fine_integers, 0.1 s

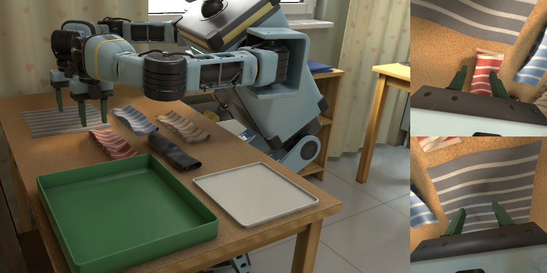R 581 -109 48, 0 1 -100, 99 15 0, 61. L 536 59 59, -2 1 -100, -99 -15 2, 50. Base. Camera 679 1203 506, -37 -84 -40, -92 38 5
58080,-10939,4797,-20390,-23769,-113,6126,53579,5853,5883,23818,-20387,-288,4960,0,0,0

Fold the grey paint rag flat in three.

57717,-13789,4940,-20388,-23767,-86,5310,54078,1607,5674,23846,-20417,-196,4660,2,4,1
